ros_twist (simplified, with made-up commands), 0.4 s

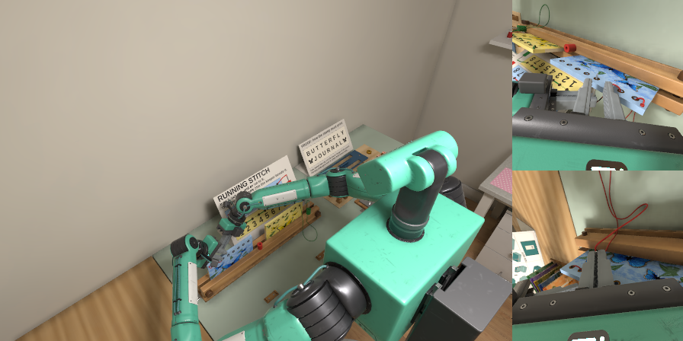R 628 174 141, 0 62 -79, 0 -79 -62, 3. L 572 209 177, 1 -61 -79, -1 79 -61, 18. Base. Camera -138 554 1279, 60 -45 -66, -63 -77 -5

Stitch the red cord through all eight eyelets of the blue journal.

right_twist: {linear: {x: -0.048, y: 0.000, z: 0.001}, angular: {x: 0.00, y: 0.00, z: 0.00}}
right_gripper: {position: 0.000}
left_twist: {linear: {x: -0.011, y: -0.058, z: -0.077}, angular: {x: 0.00, y: 0.00, z: 0.00}}
left_gripper: {position: 0.018}
cmd_vel: {linear: {x: 0.000, y: 0.000}, angular: {z: 0.000}}
